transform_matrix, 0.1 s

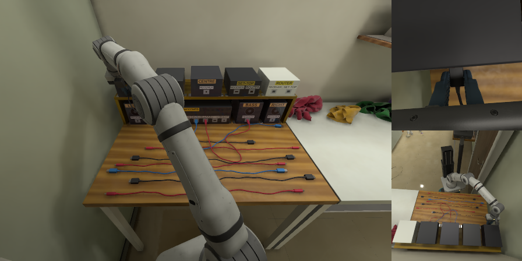R 766 159 994, 34 -13 -93, -35 -94 0, 20. Base. Head -21 41. Camera 1 120 1359, 70 -27 -65, -36 -93 0
matrix: 0.872 -0.349 0.343 0.766 -0.325 -0.937 -0.129 0.159 0.367 0.001 -0.930 0.994; gripper: 0.020
base: 0.000 0.000 0.000
head: -0.370 0.715

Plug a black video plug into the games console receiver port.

matrix: 0.868 -0.350 0.352 0.768 -0.323 -0.937 -0.133 0.158 0.376 0.001 -0.926 0.993; gripper: 0.000
